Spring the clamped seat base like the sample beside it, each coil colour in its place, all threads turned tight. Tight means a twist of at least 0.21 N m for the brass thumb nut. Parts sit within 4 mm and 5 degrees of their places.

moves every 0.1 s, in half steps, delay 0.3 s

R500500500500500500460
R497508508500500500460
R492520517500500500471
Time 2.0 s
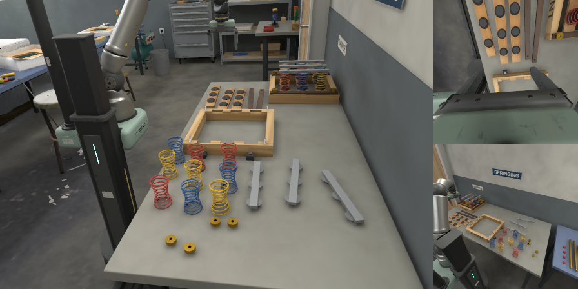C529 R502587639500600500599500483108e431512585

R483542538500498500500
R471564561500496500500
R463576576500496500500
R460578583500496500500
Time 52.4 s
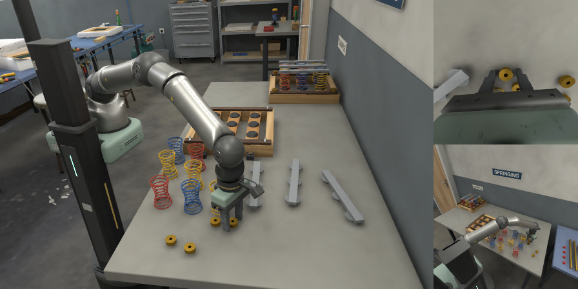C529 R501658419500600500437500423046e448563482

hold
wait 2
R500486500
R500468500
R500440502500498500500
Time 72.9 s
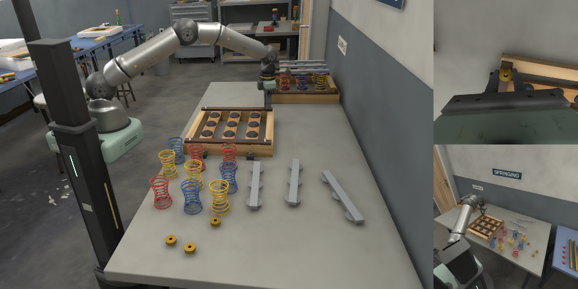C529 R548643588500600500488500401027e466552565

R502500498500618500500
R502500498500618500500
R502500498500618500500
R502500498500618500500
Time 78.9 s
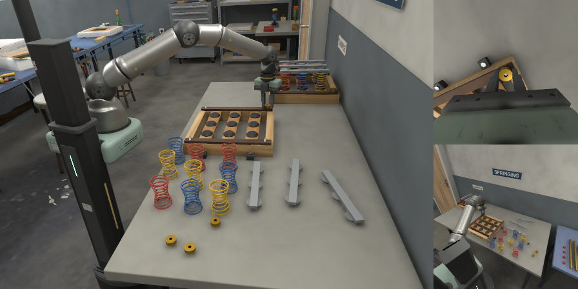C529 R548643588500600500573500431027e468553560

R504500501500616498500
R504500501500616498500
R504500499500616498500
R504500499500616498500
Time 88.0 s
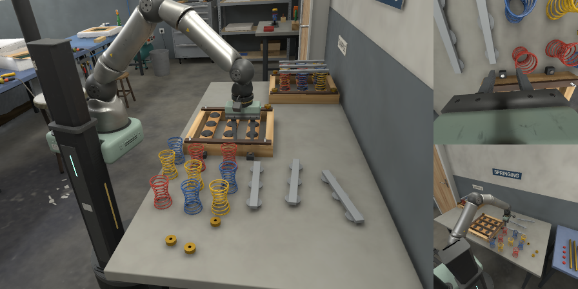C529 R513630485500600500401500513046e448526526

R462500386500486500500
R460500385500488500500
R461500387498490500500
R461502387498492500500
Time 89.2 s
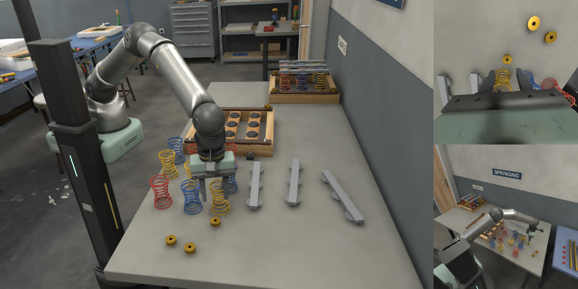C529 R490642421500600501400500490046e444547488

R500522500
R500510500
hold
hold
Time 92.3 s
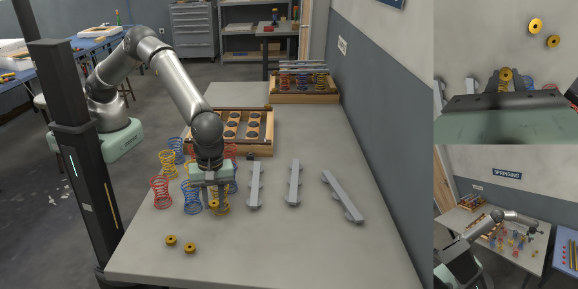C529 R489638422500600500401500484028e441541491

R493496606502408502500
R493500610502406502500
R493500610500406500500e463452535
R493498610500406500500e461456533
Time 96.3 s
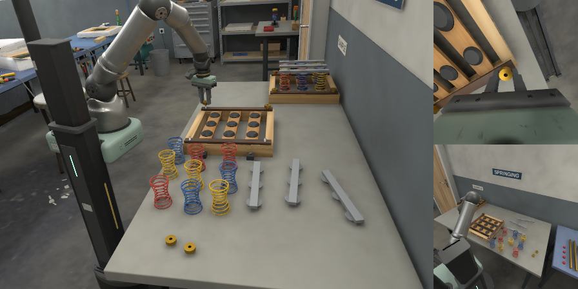C529 R478639600501600500417501556028e448524535

R500506500
hold
hold
R500500500500548500500e492492511
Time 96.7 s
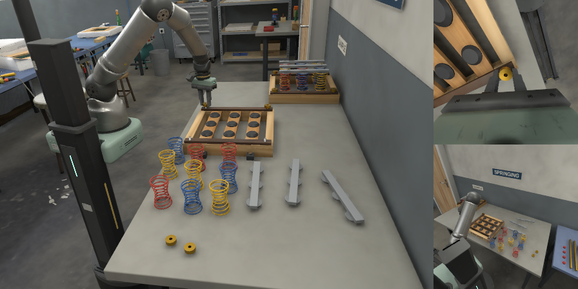C529 R478641600501600500416501554029e449526535

R500500500500598500500
R500500500500616500500
R500500500502616500500
R500500500502614498500
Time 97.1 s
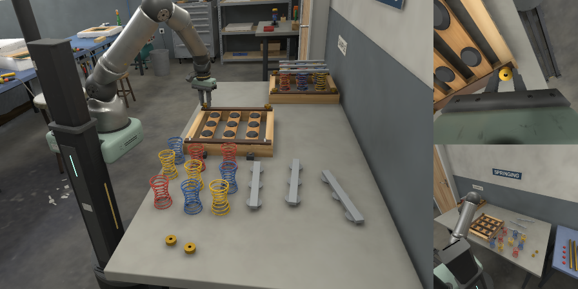C529 R478641600501600500431500573028e447524538

R500500500500616500500
R500500500500616500500
R500500500500616500500
R500500502500616500500
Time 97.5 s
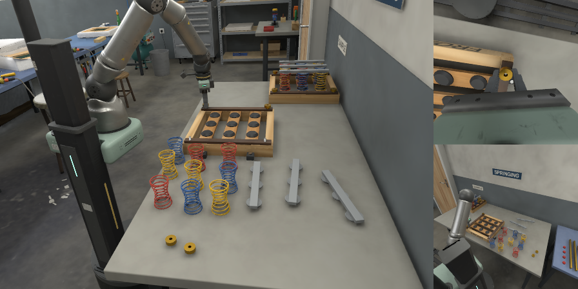C529 R478641600501600500512499599028e442518547

R500500502502616500500
R500500502502616500500e482492526
R500500502502616500500
R502500500500614500500
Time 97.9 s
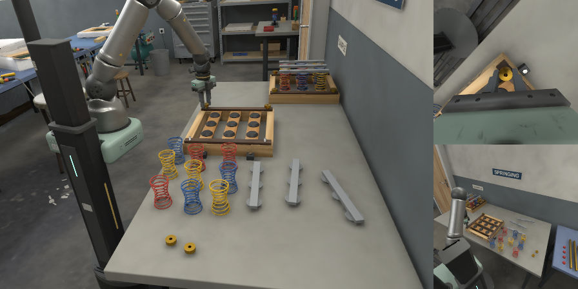C529 R478641600501600500585499553028e436515555

R500500500500616500504
R500500500502616500500
R500500500500616500500
R500500500500616500500
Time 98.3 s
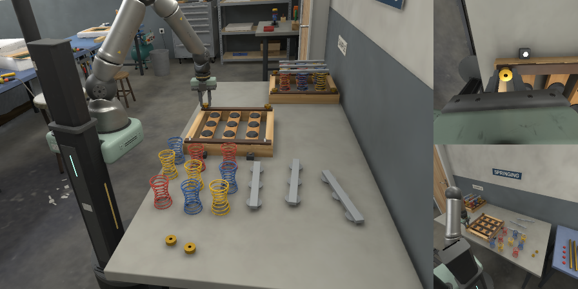C529 R478641600501600500595499469027e432514562

R500500500502616500500
R500500500502616500500
R500500500502616500500
R500500500502616500500e487500522
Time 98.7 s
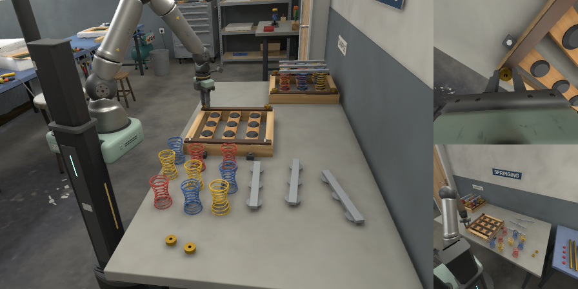C529 R478641600501600500536500407027e428513569

R500500500502616500500
R500500502502616500500
R500500502502616500500
R500500502502616500500
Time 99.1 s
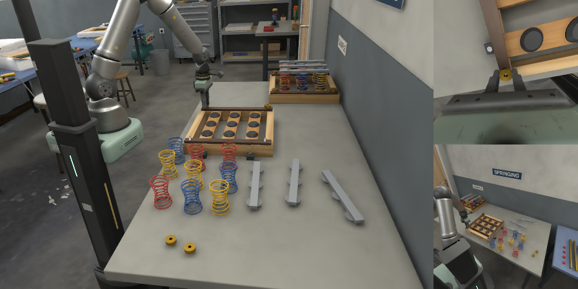C529 R478641600501600500451500413027e425513575

R500500502502616500500
R502500502502614500500
R502500502502616500500
R502500502500616500500e484508530
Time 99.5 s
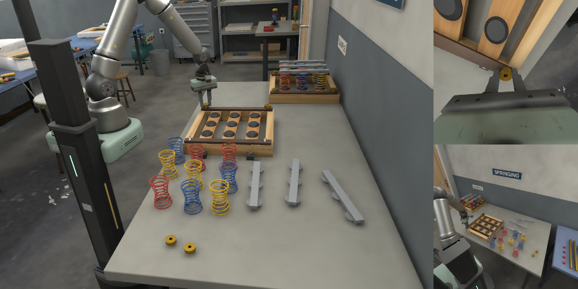C529 R478642600500600500401501483027e421514582

R502500502500616500500
R502500502502616500500
R502500500502608500500e475518549
R502500500500566498500
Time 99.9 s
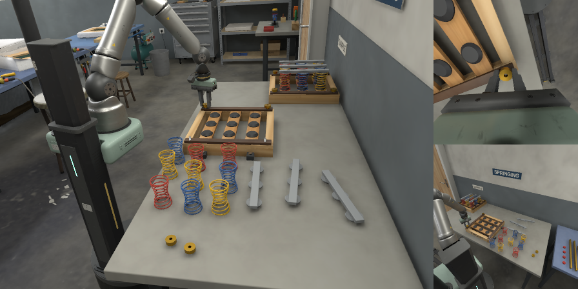C529 R478642600500600500424500565027e417516589

R502500500498516498512e489508521
R502500500500456500500
R500502500498406500500
R500500498498386500500
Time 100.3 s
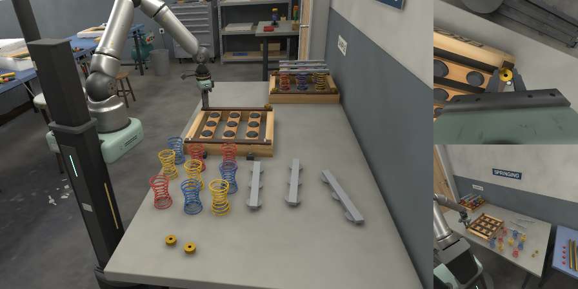C529 R478642600501600501476500597031e413519596

R500500500498384500500
R500500500500384500500
R500500500500384500500
R500500500500384500500
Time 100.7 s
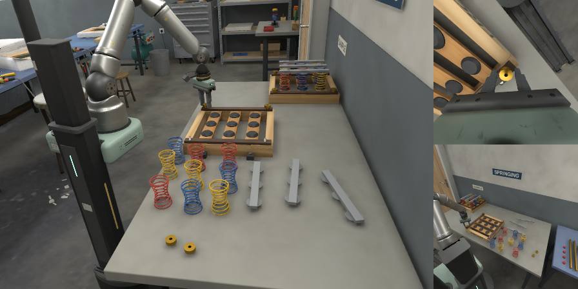C529 R478642600501600500420501560039e417516590

R500500500498384500500
R500500500498384500500
R500500500500384500500
R500500500500384500500
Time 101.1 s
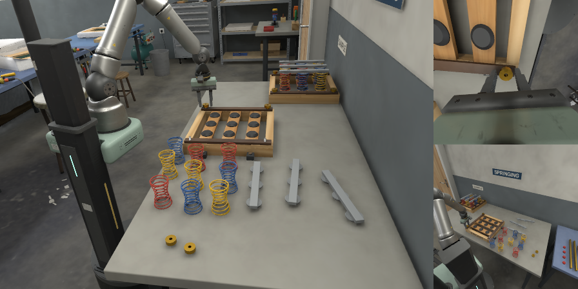C529 R478642600501600500403501477039e421514582

R500500500498384500500
R500500500498384500500
R500500500500384500500
R500498500500386500500
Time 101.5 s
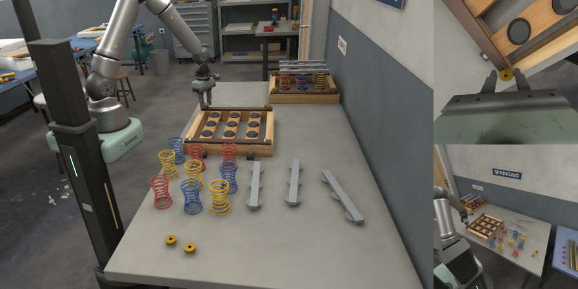C529 R478642600501600500456501410039e425513576

R500498500498386500500
R500500500498384500500e521502467
R500502500498384500500
R500500500500384500500
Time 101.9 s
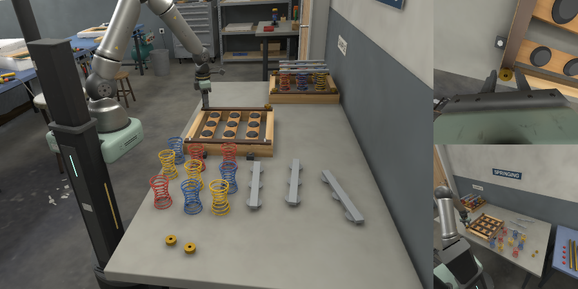C529 R478641600501600501542500409039e428513569

R500500502500384500500
R500500498498384500500
R500500498498384500500
R498500500500384500500
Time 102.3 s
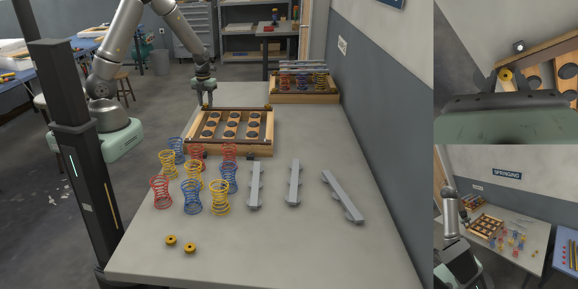C529 R478641600501600501597499475039e433514562

R500500500500386500500
R500500500498386500500
R500502500498384500500
R500500500500384500500e524516459
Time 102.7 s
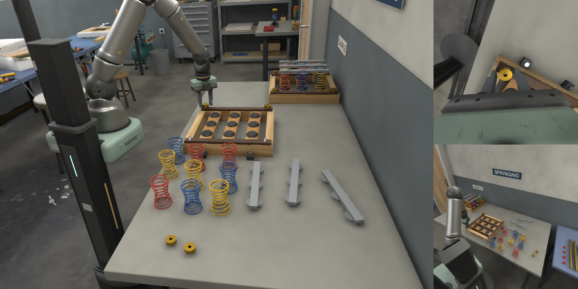C529 R478641600501600501581499559039e437515555

R500500500500384500500
R500500500500384500500
R500500500500384500500
R500500500500384500500
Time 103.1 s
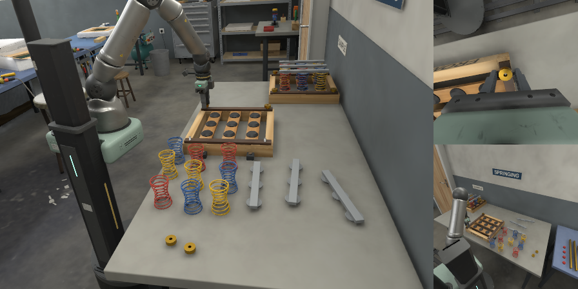C529 R478641600501600500506500600039e442518547

R500502500498392500500e530528456
R500502500500434500500
R500500500500478500500
hold
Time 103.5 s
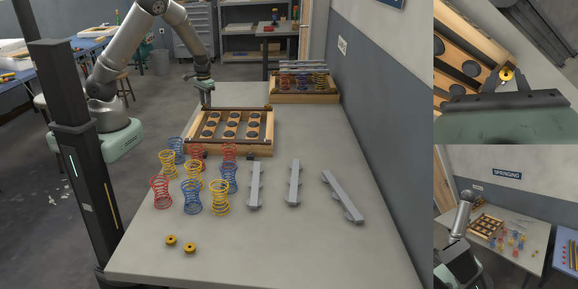C529 R478641600501600500427500568039e447524538

hold
R500500498500502500481
R500500500500508500500
R500500500502550500500
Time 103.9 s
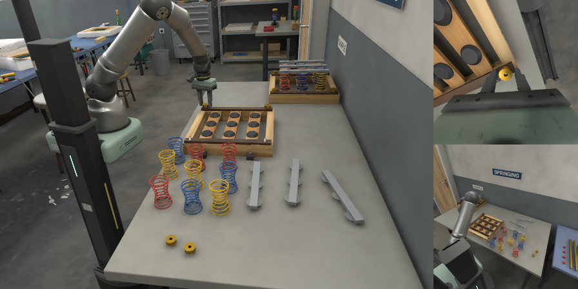C529 R478642600501600500415501553039e448525537

R502500500502594500500
R500500500500612500500
R500500500500616500500
R500500500502616500504
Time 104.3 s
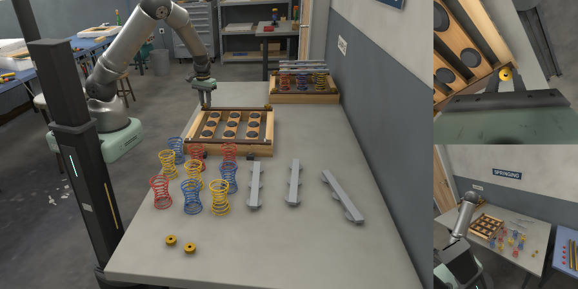C529 R478642600501600500440500580027e446522540

R500500500502616500500e479486531
R500500500500616500500
R500500500500616500500
R500500500500616500500
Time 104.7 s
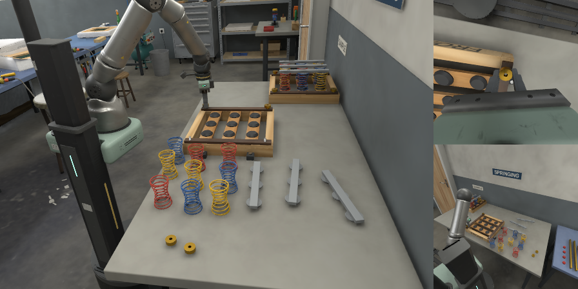C529 R478642600501600500523499597027e441518549

R502500500502616500500
R502502500502616500500
R502502500500616500500
R502500500500616500500
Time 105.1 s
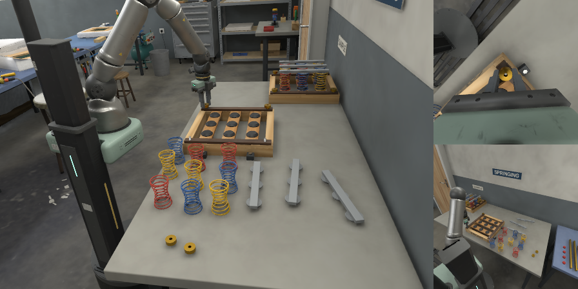C529 R478642600501600500585499553027e436515556

R502502500500616500500
R502502500500616500500
R502502500502616500500
R502502500502616500500
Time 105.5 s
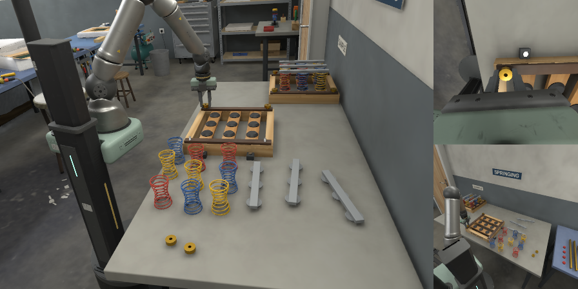C529 R478642600501600500595499468027e432514564

R502500500500614500500e486500524
R502500500500616500500
R502500500502616498500
R502502500500616498500
